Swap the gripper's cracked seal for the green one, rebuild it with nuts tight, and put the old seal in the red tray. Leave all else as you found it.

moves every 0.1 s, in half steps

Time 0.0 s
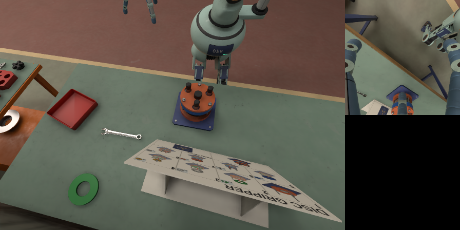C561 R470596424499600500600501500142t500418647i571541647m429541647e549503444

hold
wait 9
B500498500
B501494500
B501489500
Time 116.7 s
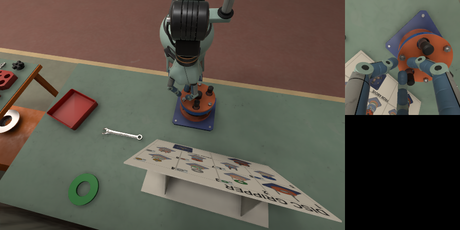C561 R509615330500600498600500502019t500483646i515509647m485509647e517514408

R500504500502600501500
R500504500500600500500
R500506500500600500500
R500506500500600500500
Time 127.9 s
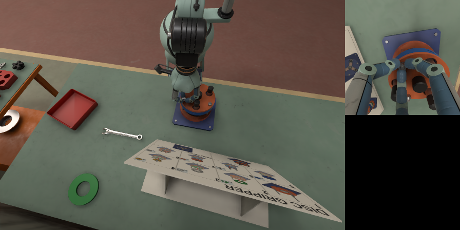C561 R509623329500600499571501571011t500487646i511506647m487505647e517516405

R500500500500400500500i494494497m509500497
R500500500500436500500
hold
hold
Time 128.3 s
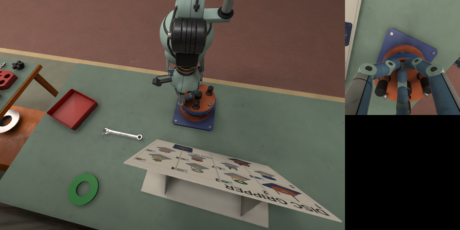C561 R509623330500600499530501595009t500487646i511506647m489506647e517516405

hold
R500496500
R500490500
R500486500
R500484500
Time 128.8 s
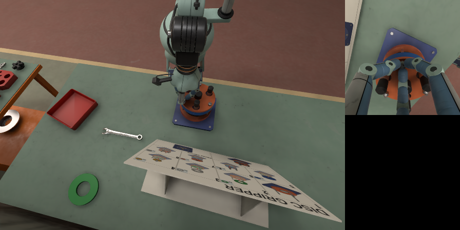C561 R509622330500600499530501595009t500488646i511506647m489507647e517516405

R500486500t500503499m505497496
R500490500t500502500i496500498m502496498
R500494500
Rt500501502i497501502m499499503
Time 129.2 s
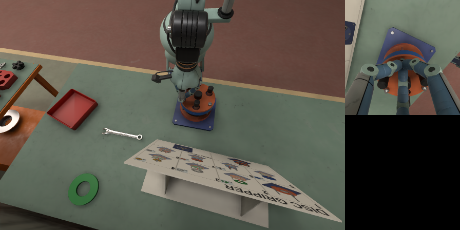C561 R509619330500600499530501595000t500491645i508503645m494504644e517515406

Rt500502501i498500501m500499502
Rt500503501i497499501m501498502
Rt500502500i498499499m501499500
Rt500504498i493497497m505497497
Rt500505498m506496497
R500498500t500504498m505497497
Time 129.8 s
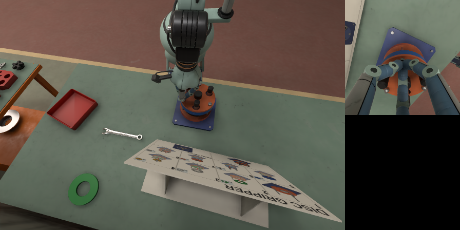C561 R509619330500600499530501595000t500493647i507504647m494504647e517515406

R500486500t500501499i497499498m501499499
R500474500t500494499i503502499m496502499
R500472500t500491500i508505499m492504500
R500474500t500491500m492504500
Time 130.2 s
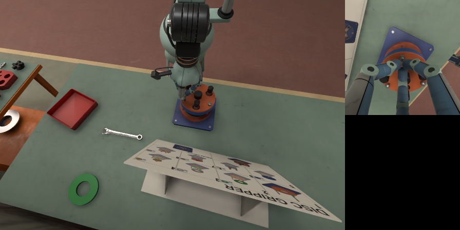C561 R509615330500600499530501595006t500488646i509505646m491506646e517514408

R500484500
hold
hold
hold
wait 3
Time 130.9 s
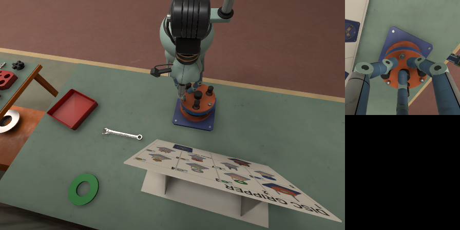C561 R509613330500600499530501595019t500482647i515508646m485509647e517514409

R500502500500542500500
R500504500500584500500
R500506500500600500500
R500506500500600500500
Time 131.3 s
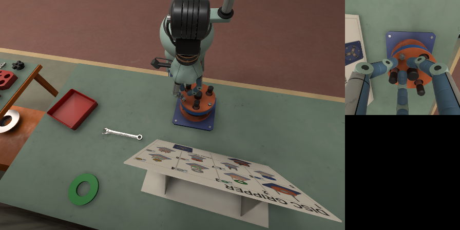C561 R509614330500600499572501570019t500482647i515508646m485509647e517514408

R500504500500600500500
R500504500500600500500
R500504500500602500500
R502504501500600500500
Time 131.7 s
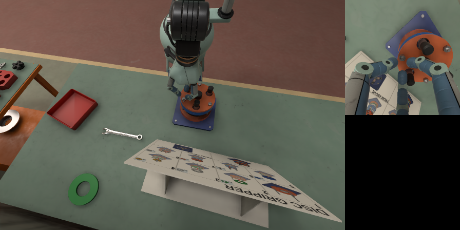C561 R509615330500600499600500501019t500482647i515508646m485509647e517514408

R502504501500600500500
R500506500500600500500
R500506500500600500500
R500504500500600500500
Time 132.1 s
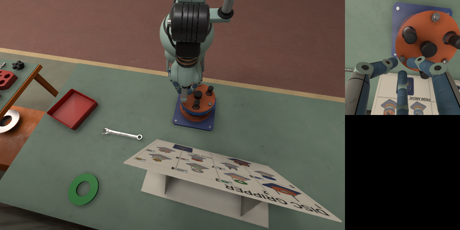C561 R509616330500600499574499433019t500482647i515508646m485509647e517514408

R500504500500602500500
R500506500500600500500
R500506500500600500500
R500504500500600500500
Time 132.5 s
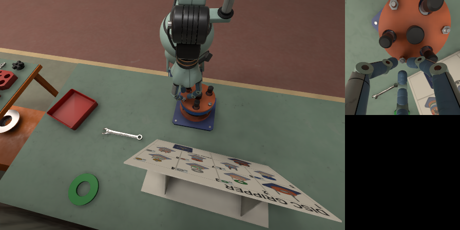C561 R509617330500600499507499400019t500482647i515508646m485509647e517515407

R500504500500600500500
R500506500500598500500
R500512500500588500500
R500516500498572499500
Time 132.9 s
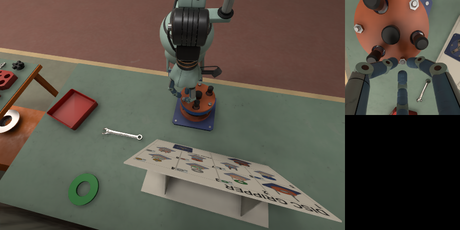C561 R509618330500600499440499420019t500482647i515508646m485509647e517515407

R500524500498542499500
R500528500t500505500i496498500m504498500
R500518500
R500506500500500500500t500505500i496498500m504497500
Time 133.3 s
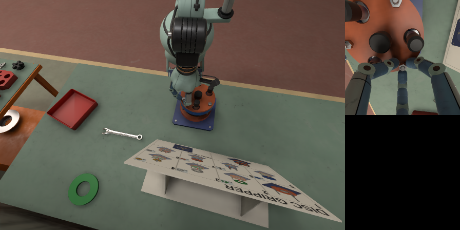C561 R509623330500600499426499432014t500486647i513507647m487507647e517516405

Rt500505500i495497500m501500500
Rt500503499i496498498m504498498
Rt500505497i493496496m507496496
R500502500500492500500
R500500500500454500500t500502498i496498497m505497497
